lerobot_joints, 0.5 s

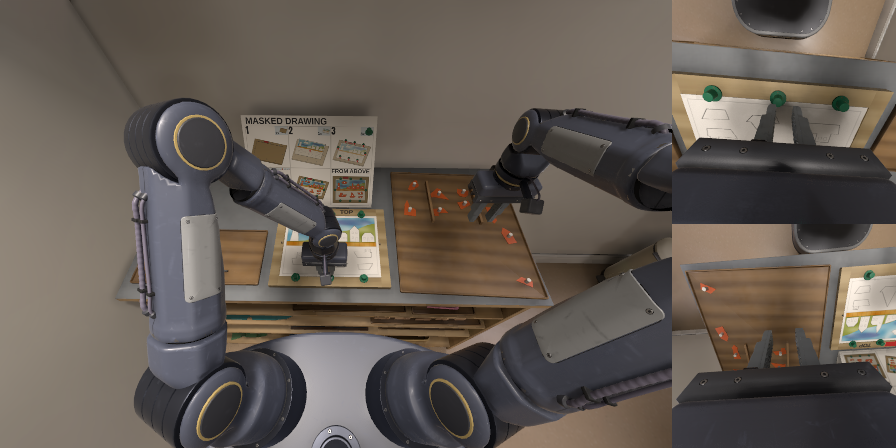R joints -18 11 -32 103 -15 63 -7, 401 -329 272, 0 0 -100, 0 100 0, 30. L joints -22 50 6 116 -47 32 69, 362 27 66, 0 0 -100, 2 100 0, 21. Torso joints 567. Base. Head 0 56. Camera 44 -2 769, 56 0 -83, 0 -100 0
{"right_j1.pos": -18.4, "right_j2.pos": 11.3, "right_j3.pos": -32.3, "right_j4.pos": 103.4, "right_j5.pos": -15.1, "right_j6.pos": 63.2, "right_j7.pos": -6.9, "right_grip.pos": 27, "left_j1.pos": -21.7, "left_j2.pos": 50.4, "left_j3.pos": 6.3, "left_j4.pos": 115.7, "left_j5.pos": -47.3, "left_j6.pos": 32.0, "left_j7.pos": 69.2, "left_grip.pos": 19, "t1.pos": 567.0, "forward.pos": 0.0, "left.pos": 0.0, "turn_left.pos": 0.0, "pan.pos": 0.0, "tilt.pos": 55.9}

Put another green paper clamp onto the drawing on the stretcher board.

{"right_j1.pos": -18.4, "right_j2.pos": 11.3, "right_j3.pos": -32.3, "right_j4.pos": 103.4, "right_j5.pos": -15.1, "right_j6.pos": 63.2, "right_j7.pos": -6.8, "right_grip.pos": 27, "left_j1.pos": -5.5, "left_j2.pos": 42.4, "left_j3.pos": 5.9, "left_j4.pos": 116.6, "left_j5.pos": -46.7, "left_j6.pos": 33.6, "left_j7.pos": 51.0, "left_grip.pos": 19, "t1.pos": 567.0, "forward.pos": -0.1, "left.pos": 0.2, "turn_left.pos": 0.0, "pan.pos": 0.1, "tilt.pos": 55.9}
